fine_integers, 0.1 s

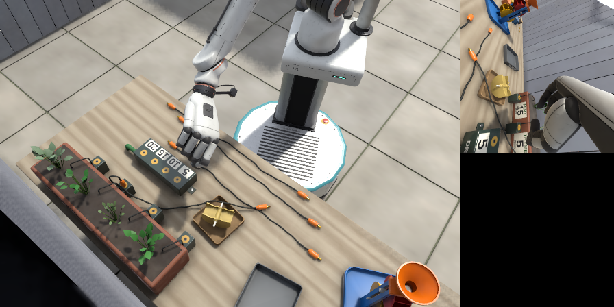R 685 -297 198, 51 -37 -78, 79 57 25, 16, tips 24 40 155, 24 94 156, 9 61 105, -14 57 94, -31 55 84. Base. Camera 1199 -40 1086, -53 -13 -83, -27 96 1
68537,-29682,19770,12135,21441,-929,1605,2394,4026,15480,2421,9374,15645,863,6149,10543,-1408,5728,9370,-3067,5508,8436,0,0,0

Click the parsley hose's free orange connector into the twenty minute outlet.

68156,-26237,19797,13777,21879,-171,1642,2451,3948,15410,2414,9286,15631,858,6251,10498,-1418,5738,9384,-3035,5499,8426,-4,-8,1
